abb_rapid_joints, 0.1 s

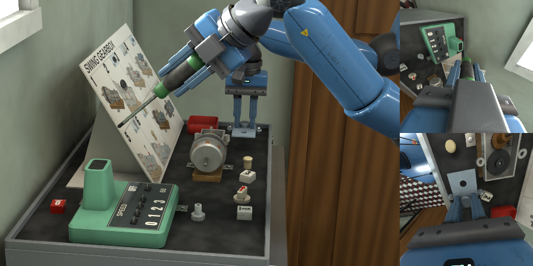R joints -8 27 79 0 -106 93, 588 -143 72, 0 0 -100, 100 9 0, 25. L joints 17 26 112 19 -93 73, 654 319 299, 73 -12 -67, 67 -11 74, 30. Torso joints 845. Base. Camera 428 1333 596, 17 -92 -35, -98 -18 2
T_ROB_R: MoveAbsJ [-8.2,27.1,78.9,0.0,-106.1,93.2], vmax, fine, tool0;
T_ROB_R: g_MoveTo 24.5;
T_ROB_L: MoveAbsJ [17.5,25.7,112.4,19.3,-93.5,72.6], vmax, fine, tool0;
T_ROB_L: g_MoveTo 29.9;
Set_torso [845.0];
Set_base [0.0,0.0,0.0];

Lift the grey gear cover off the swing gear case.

T_ROB_R: MoveAbsJ [-8.1,26.4,76.2,0.0,-102.6,93.2], vmax, fine, tool0;
T_ROB_R: g_MoveTo 0.4;
T_ROB_L: MoveAbsJ [17.5,25.7,112.5,19.4,-93.4,72.6], vmax, fine, tool0;
T_ROB_L: g_MoveTo 0.0;
Set_base [0.0,0.1,0.0];
